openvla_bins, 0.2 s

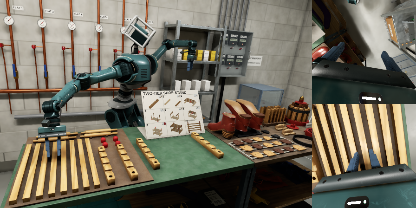R -453 220 947, 10 99 -11, -92 5 -38, 30. L 292 -303 1848, -7 96 28, 34 -25 91, 110. Base. Camera 578, 7 -96 -28

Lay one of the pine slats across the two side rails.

127 145 132 128 128 128 70 128 128 128 128 128 128 255 128 128 128
